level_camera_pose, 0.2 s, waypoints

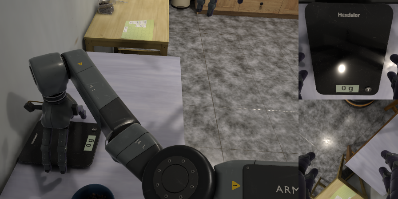R 259 343 894, 0 100 0, -75 0 -66, 151, tips 22 -87 176, 22 87 176, -22 87 176, -22 -87 176. L -235 642 517, 0 100 0, 8 0 100, 151, tips 22 103 166, 22 -105 164, -22 -105 164, -22 104 165. Camera 662, 2 67 75, 100 -3 0
R565586473500600500425500434151t500500500i500500500m500500500r500500500 L441661379500600500508500600151t500500500i500500500m500500500r500500500

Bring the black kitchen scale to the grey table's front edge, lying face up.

L441662379500600500508500600151t500496502i500508504m500508504r500493502
